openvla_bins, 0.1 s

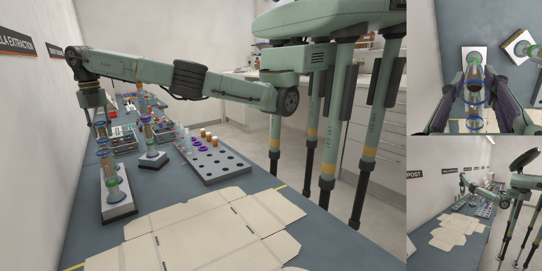R -357 -14 742, 9 93 35, 90 -22 37, 35. Base. Camera 1200, -8 -93 -36

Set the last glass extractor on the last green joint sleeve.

128 130 129 128 128 128 67 128 128 128
